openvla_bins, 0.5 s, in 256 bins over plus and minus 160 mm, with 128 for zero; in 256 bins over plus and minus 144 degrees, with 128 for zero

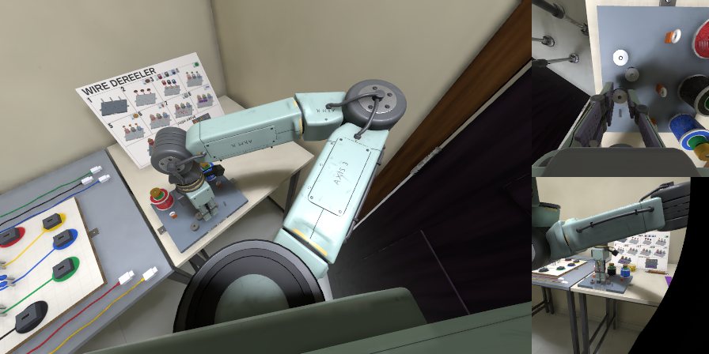R -175 96 543, 0 59 81, -68 -59 43, 21. Base. Head -10 54. Camera 1337, 0 -59 -81

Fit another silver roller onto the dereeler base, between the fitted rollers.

127 131 133 128 128 128 28 128 128 128 128 128
